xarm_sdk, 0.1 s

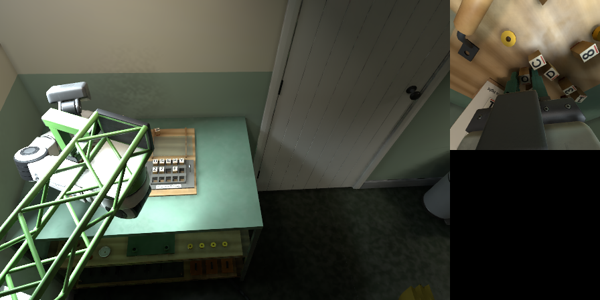R 675 334 47, 0 0 -100, -98 19 0, 29. Base. Camera -30 -364 1266, 59 14 -79, 31 -95 6
arm.set_servo_cartesian([674.8, 333.9, 47.2, 179.9, 0.0, -100.9])
arm.set_gripper_position(261)
base.move(0.0, 0.0, 0.0)

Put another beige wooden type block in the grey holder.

arm.set_servo_cartesian([675.1, 334.5, 47.3, 179.9, 0.0, -100.8])
arm.set_gripper_position(0)
base.move(-0.1, 0.2, 0.0)
